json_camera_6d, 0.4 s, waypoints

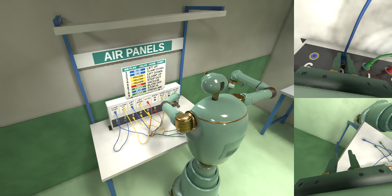R 791 -51 1469, -15 78 61, -41 51 -76, 31. L 253 99 1645, -16 55 82, -90 27 -35, 14. Base. Camera 1079, -4 -83 -55
{"right": {"position": [0.791, -0.051, 1.469], "rotation": [0.901, 0.358, -0.244, -0.407, 0.510, -0.758], "gripper": 0.031}, "left": {"position": [0.253, 0.099, 1.645], "rotation": [0.414, 0.791, -0.450, -0.897, 0.271, -0.350], "gripper": 0.014}, "base": [0.000, 0.000, 0.000]}

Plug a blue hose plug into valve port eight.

{"right": {"position": [0.791, -0.051, 1.470], "rotation": [0.901, 0.357, -0.244, -0.407, 0.509, -0.758], "gripper": 0.031}, "left": {"position": [0.249, 0.092, 1.653], "rotation": [0.411, 0.800, -0.438, -0.898, 0.271, -0.346], "gripper": 0.000}, "base": [0.000, 0.000, 0.000]}
